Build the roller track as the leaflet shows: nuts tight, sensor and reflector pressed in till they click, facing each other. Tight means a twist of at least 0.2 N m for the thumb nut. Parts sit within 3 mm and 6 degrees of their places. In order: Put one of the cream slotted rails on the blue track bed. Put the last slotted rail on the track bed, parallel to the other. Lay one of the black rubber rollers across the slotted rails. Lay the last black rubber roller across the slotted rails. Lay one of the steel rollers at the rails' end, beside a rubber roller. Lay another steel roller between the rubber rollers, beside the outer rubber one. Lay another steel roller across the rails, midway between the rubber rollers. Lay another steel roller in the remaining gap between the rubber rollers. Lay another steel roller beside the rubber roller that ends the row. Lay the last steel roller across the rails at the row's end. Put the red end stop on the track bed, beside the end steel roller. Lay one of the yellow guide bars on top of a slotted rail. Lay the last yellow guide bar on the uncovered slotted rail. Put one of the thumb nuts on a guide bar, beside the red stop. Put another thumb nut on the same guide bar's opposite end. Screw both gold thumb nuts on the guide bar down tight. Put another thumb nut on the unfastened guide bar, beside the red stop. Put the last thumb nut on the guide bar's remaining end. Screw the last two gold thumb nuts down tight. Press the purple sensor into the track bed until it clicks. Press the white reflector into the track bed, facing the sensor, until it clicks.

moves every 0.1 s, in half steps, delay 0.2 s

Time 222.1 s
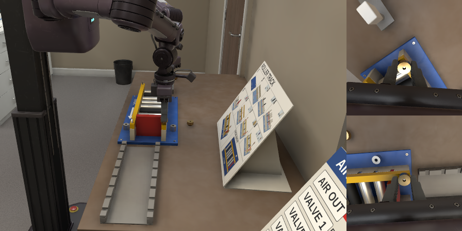C524 R499620515500600500480500402024e481522449 L501623614500600500561500421025e462524669

R496500497500608500500 L496498497500608500500e509490494
R496500497500608500500e502506502 L496498497500608500500
R498500498500608500500e505496507 L496500497500608500500
R498500498500608500500 L496500497500608500500
R498500498500608500500e500510500 L496500497500608500500
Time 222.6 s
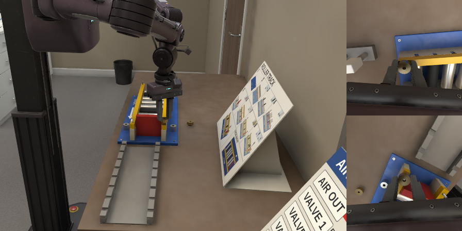C524 R499620515500600500406500467024e481524449 L501623613500600500463500407025e463521668

R498500498500608500500e504494503 L496500497500608500500
R498500498500608500500 L496500499500608500500e510490492
R498500498500608500500 L496500499500608500500
R498500498500610500500e503498505 L496500499500608500500
R498500498500608500500e503492505 L498500500500608500500
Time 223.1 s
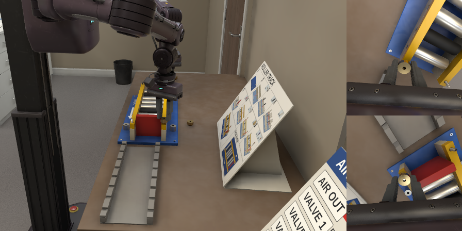C524 R499620515500600500424500565024e480525449 L501623613500600500401500485025e464519667

R498500498500608500500 L498500500500608500500
R498500498500600500500e498510498 L498500500500600500500
R498500498500562500500 L498500500500562500500
R498500498500522500500 L498500500500522500500
hold
